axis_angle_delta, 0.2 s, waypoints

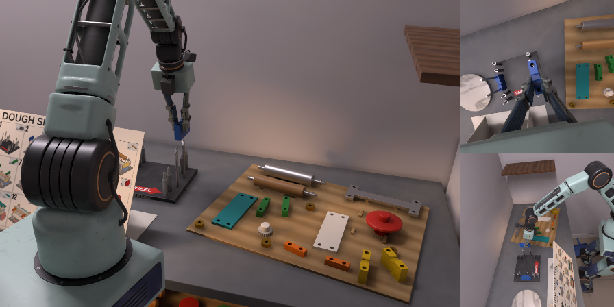R 610 204 1014, 26 6 -96, 22 -98 0, 17. Base. Camera -392 -474 1509, 80 41 -44, 47 -88 2

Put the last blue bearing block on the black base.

position: -0.3 1.0 -1.1; rotation: 0.33 0.89 0.33 0.5; gripper: 0.1
base: 0.0 0.0 0.0
